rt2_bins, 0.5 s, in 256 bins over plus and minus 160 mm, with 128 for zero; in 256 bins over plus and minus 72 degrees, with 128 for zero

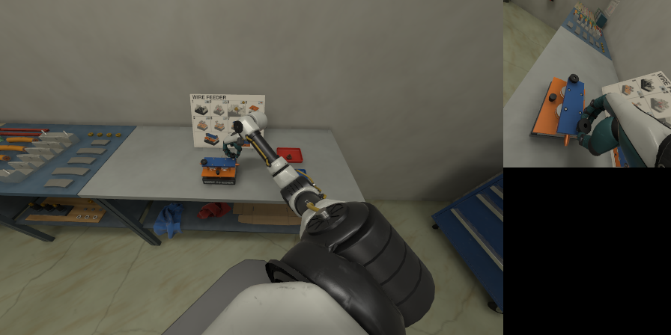R 544 -393 129, 1 0 -100, 90 43 1, 21, tips 15 29 124, 24 65 125, 7 64 125, -10 42 56, -22 41 52. Base. Head -43 47. Camera 52 -59 675, 50 -46 -73, -68 -74 0

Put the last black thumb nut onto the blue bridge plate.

0 128 128 122 128 129 129 239 128 128 128 128 128 128 128 128 128 128 128 128 128 128 128 128 128 128 128 128
